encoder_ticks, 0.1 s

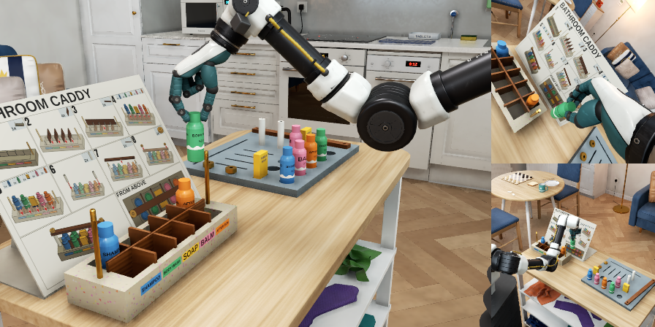R joints 55 17 82 21 -96 -8, 642 -336 213, 0 0 -100, 99 13 0, 14, tips 16 33 125, 24 63 125, 7 60 125, -11 43 56, -22 42 51. Torso joints 294. Base. Camera 436 579 429, 11 -94 -32, -99 -12 -1
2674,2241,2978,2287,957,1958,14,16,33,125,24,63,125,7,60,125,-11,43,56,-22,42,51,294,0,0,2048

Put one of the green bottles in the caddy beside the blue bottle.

2704,2149,2946,2203,960,1958,0,18,47,121,23,55,123,6,55,122,-11,43,55,-21,41,51,294,0,0,2048
